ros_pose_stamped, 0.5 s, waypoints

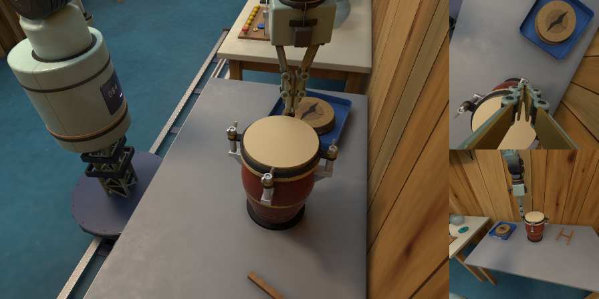R 727 -216 973, 0 0 -100, 100 10 0, 3. Base. Camera 678 -871 1470, -13 68 -72, 99 13 -7
pose: {position: {x: 0.7271, y: -0.2156, z: 0.9727}, orientation: {x: 0.672, y: 0.741, z: 0.000, w: 0.001}}
gripper: {position: 0.0030}
base: {forward: 0.0000, left: 0.0000, turn_left: 0.000}

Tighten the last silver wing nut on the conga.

pose: {position: {x: 0.7265, y: -0.2150, z: 0.9729}, orientation: {x: 0.713, y: 0.701, z: -0.001, w: -0.003}}
gripper: {position: 0.0211}
base: {forward: 0.0000, left: 0.0001, turn_left: 0.000}
